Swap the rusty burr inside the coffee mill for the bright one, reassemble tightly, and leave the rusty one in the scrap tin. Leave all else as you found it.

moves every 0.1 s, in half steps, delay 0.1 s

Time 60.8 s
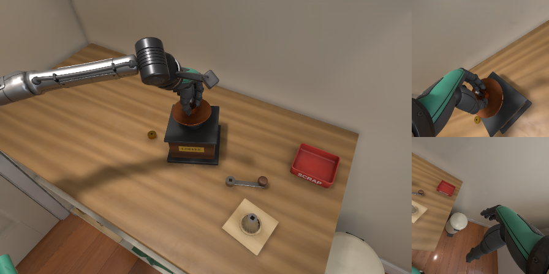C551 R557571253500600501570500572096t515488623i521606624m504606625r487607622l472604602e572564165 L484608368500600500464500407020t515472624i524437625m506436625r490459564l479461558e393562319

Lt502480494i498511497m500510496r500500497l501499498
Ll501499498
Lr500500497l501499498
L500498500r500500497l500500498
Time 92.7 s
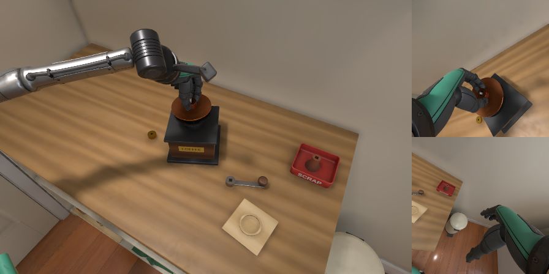C551 R557571253500600501570500572096t515488623i521606624m504606625r487607622l472604602e572564165 L484605368501600500464500407019t516470625i524435626m507436626r490457556l478459551e392561318

L501516499
L499516499t501479493
L500508500
hold
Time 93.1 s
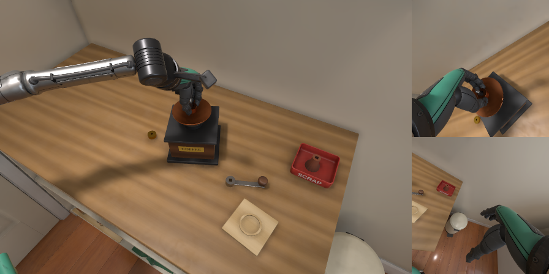C551 R557571253500600501570500572096t515488623i521606624m504606625r487607622l472604602e571564165 L484608368501600500464501407019t516470625i524435626m507437626r490457556l478459551e392561318

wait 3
Lt500489497i499506498m499506498
L500502500500498500500t500501500i500501500m500501500
Li500499500m500499500
Lt500501500i500498500m501498500
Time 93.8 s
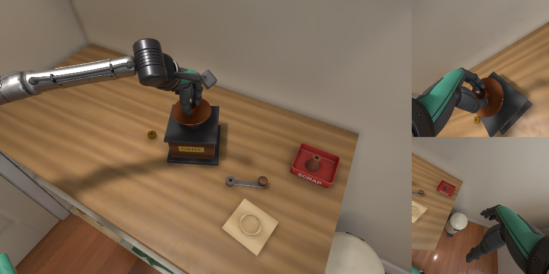C551 R557571253500600501570500572096t515488623i521606624m504606625r487607622l472604602e571564165 L484608368501600501465501406021t516472625i524435626m506436626r490457556l478459551e392561318

L500500500t500501500i500497500m500497500
L500496500t500502500i500497500m500497500
L500482500t500509500i500492500m500492500r500501504l500501502
L500464500t499511500i500491500m500490500l501502505
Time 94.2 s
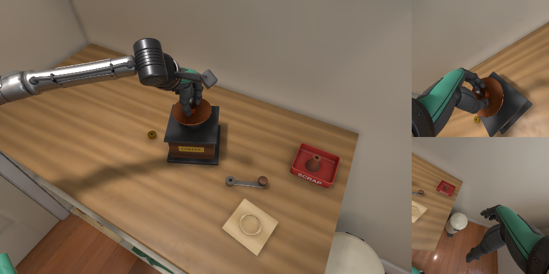C551 R557571253500600501570500572096t515488623i521606624m504606625r487607622l472604602e571564165 L484608368501600500465500406026t516473625i524431626m506433626r490457556l478459551e392561318

L499450499i500494500r500502507l500501504
L500446497t499504500
L504456493r500499503l500500502
L512472484500498500500r500500502
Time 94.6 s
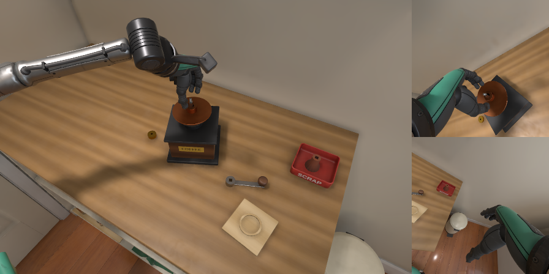C551 R557571253500600501570500572096t515488623i521606624m504606625r487607622l472604602e572564165 L484598368501600500465501406044t515483625i524424626m506424626r490459563l478460556e392559318

L528494463500494500500r500500502
L543514441500492500500r500501503l500500502e530482507
L554534427500488500500r500500502
L558546423500486500500r500500501
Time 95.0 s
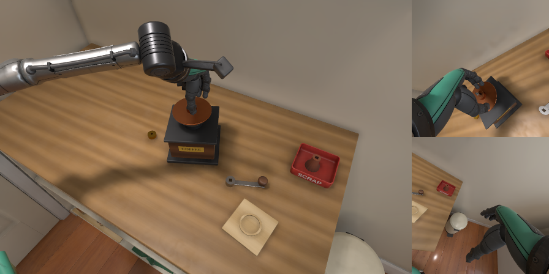C551 R557571253500600501570500572096t515488623i521606624m504606625r487607622l472604602e572564165 L490598359501600501469501405044t515483625i524424626m506423626r490459566l478460558e396557319

L557560424499484501500l501500501
L553570428499484501500
L548578436500484500500
L544584440500484500500l500501501e575506509
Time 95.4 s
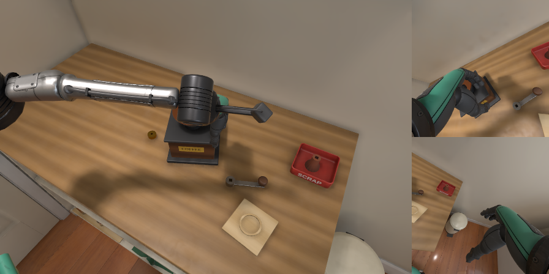C551 R557571253500600501570500572096t515488623i521606624m504606625r487607622l472604602e572564166 L502611344500600500480500402044t515483625i524424626m506423626r490459566l479460559e408556322

L536592451500484500500e572512506
L526592464500486500500
L515584479500490500500
L508570489500492500500
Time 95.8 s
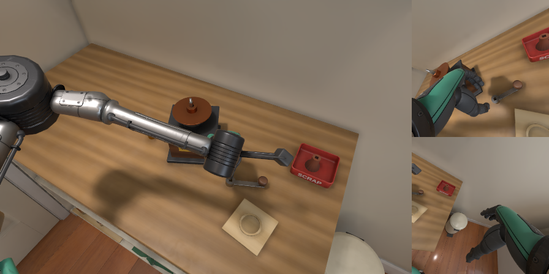C551 R557571253500600501570500572096t515488623i521606624m504606625r487607622l472604602e572564166 L508630334500600500490500400044t515483625i524424626m506423626r490459566l478461560e422559324

L503548497
L501530499
L500512500
hold
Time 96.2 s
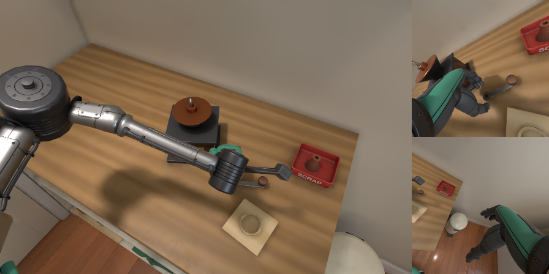C551 R557571253500600501570500572096t515488623i521606624m504606625r487607622l472604602e572564166 L509639333500600500493500400044t515483625i524424626m506423626r490459566l478461560e427563324

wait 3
L499508501t500494500i500506500m500506500
L497516500500502500500
L499524499t500493500i500506500m500506500e503504500
L499524499t500494500i500506500m500506500e506504500
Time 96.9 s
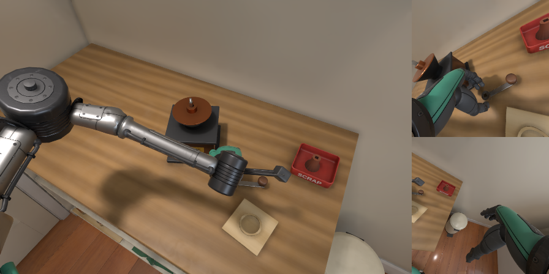C551 R557571253500600501570500572096t515488623i521606624m504606625r487607622l472604602e572564166 L509641333500600500492500400036t515479625i524428626m506428626r490459566l478461560e427565324

L500522500t500494500i500506500m500506500e506504500
L500516500t500494499i500506499m500506499
Lt500494499i500506499m500506499
L499502499t500499500i500506500m500506500
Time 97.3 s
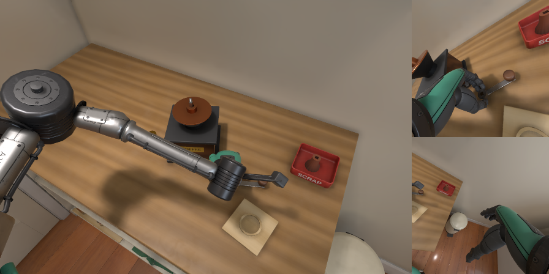C551 R557571253500600501570500572096t515488623i521606624m504606625r487607622l472604602e572564166 L509645333500600500492500400023t515473625i524435626m506435626r490459566l478461560e428565324

Lt500494499i499502500m500503499
Lt502481494i498507497m499507496r500500497l501499498
Lt503470488i497511495m499512494
Lt503469487i498514495m499514494r500500497l501499497
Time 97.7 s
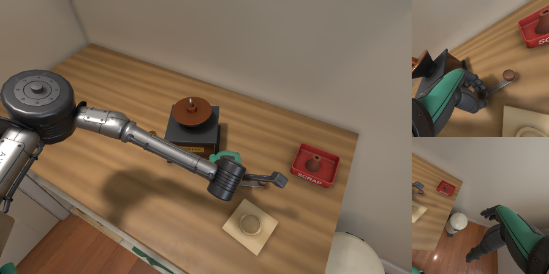C551 R557571253500600501570500572096t515488623i521606624m504606625r487607622l472604602e572564166 L509645333500600500492500400019t515471625i524437625m506437625r490459566l478461559e428565324

Li498515495m500515494r500500497l501500497
Lm500515493
Lt503472489r500500497l500500498
L500496500r500500497l500500498
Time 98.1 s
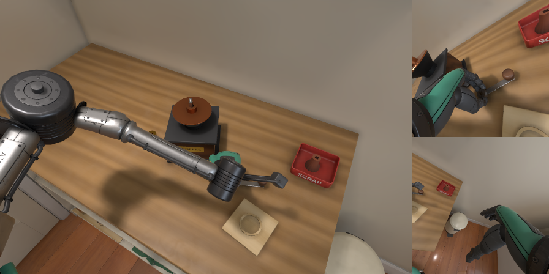C551 R557571253500600501570500572096t515488623i521606624m504606625r487607622l472604602e572564166 L509646333500600500492500400017t515469624i524437625m506436625r490459562l479460556e428566324

L500490500
L500478500r500499497l500499498
L499464501
L496436507
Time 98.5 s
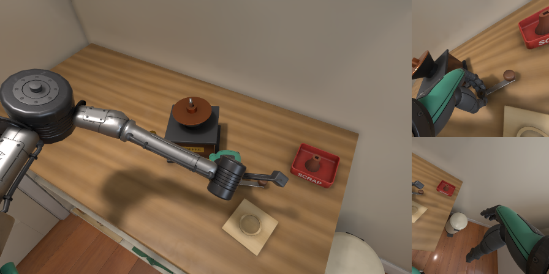C551 R557571253500600501570500572096t515488623i521606624m504606625r487607622l472604602e572564166 L509644333500600500492500400017t515469624i524437625m506436625r490459559l479460554e428565324

L489412514499500499500r500499498l500499498
L481400526e453460497
L472398534500502497500e448460494
L465400544
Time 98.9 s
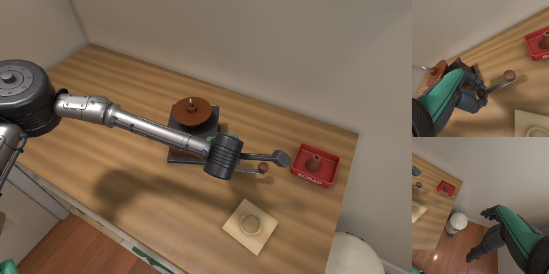C551 R557571253500600501570500572096t515488623i521606624m504606625r487607622l472604602e572564166 L507628336500600500492500400017t515469624i524437625m506437625r490458556l478459551e421559324

L458404552
L454410559499500499500
L451414562
L450420566500500497500
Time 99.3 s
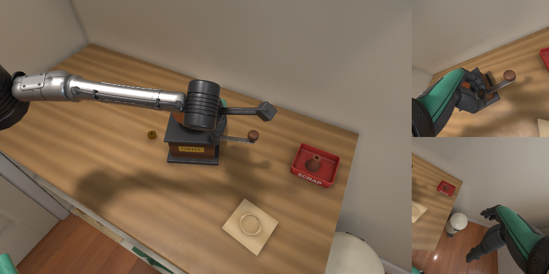C551 R557571253500600501570500572096t515488623i521606624m504606625r487607622l472604602e572564166 L499608347502600500491500400017t515469624i524437625m506437625r490458556l478459551e409555322

L450424566
L451436562e463496489
L457450556e473494491
L465468544e482496493
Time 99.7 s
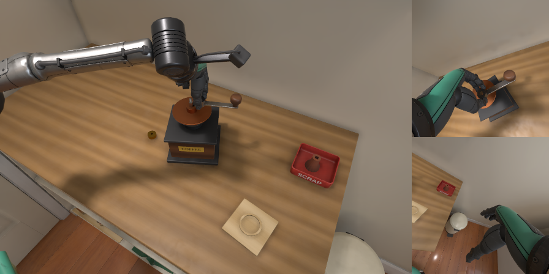C551 R557571253500600501570500572096t515488623i521606624m504606625r487607622l472604602e572564166 L489593360503600500491500400017t515469624i524437625m506437625r490458556l478459551e400554320

L475482534
L488498519501500499500
L496512507
L500512500
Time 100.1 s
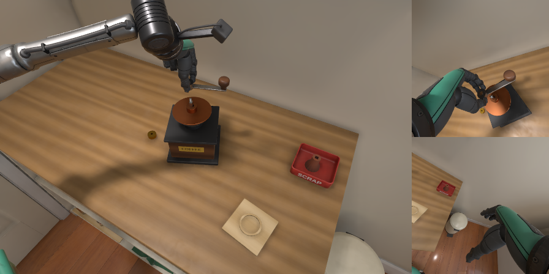C551 R557571253500600501570500572096t515488623i521606624m504606625r487607622l472604602e572564166 L483589368503600500491500400017t515469624i524437625m506437625r490458556l478459551e397554319

hold
hold
hold
hold
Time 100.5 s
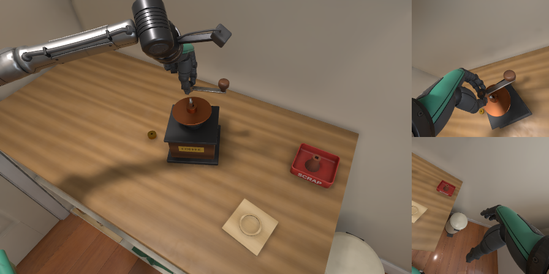C551 R557571253500600501570500572096t515488623i521606624m504606625r487607622l472604602e572564166 L483591368503600500491501400017t515469624i524437625m506437625r490458556l478459551e397555319

L500512497500498497500
L501524499501496493500
L501530499501494490500
L501528499500494492500
L501526499
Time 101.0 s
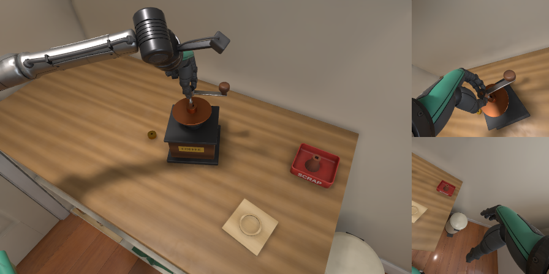C551 R557571253500600501570500572096t515488623i521606624m504606625r487607622l472604602e572564166 L484595368507600501493502400017t515469624i524437625m506437625r490458556l478459551e396557319

L500520500
L500518500
L500518500
L500520500t502472488i497516494r499499500
